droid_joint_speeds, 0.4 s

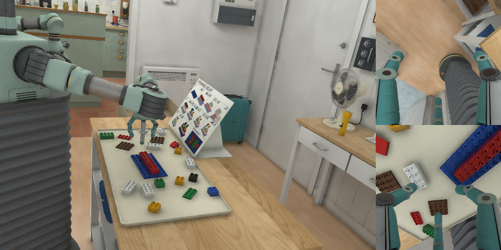R joints 71 55 -79 114 -137 109 33, 439 -278 74, 0 1 -100, -98 18 0, 83, tips 0 -56 147, 40 23 146, -40 23 147. L joints 105 72 -94 109 -124 122 -49, 418 408 229, 0 0 -100, 70 -71 0, 142, tips 0 82 147, 71 -41 147, -71 -41 147. Torso joints 363. Base. Camera -472 -1247 648, 73 58 -35, 65 -75 12

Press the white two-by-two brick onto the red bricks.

[0.18, -0.60, -0.14, -0.63, 0.07, -0.02, -0.53, 0.45, 0.000, 0.016, 0.000, 0.000, 0.000, 0.000, 0.000, 0.000, 0.000, 0.00, 0.00, 0.00, 0.00, 0.00, 0.00, 0.00, 0.00, 0.000, 0.000, 0.000, 0.000, 0.000, 0.000, 0.000, 0.000, 0.000, 0.000, 0.000, 0.000, 0.000]
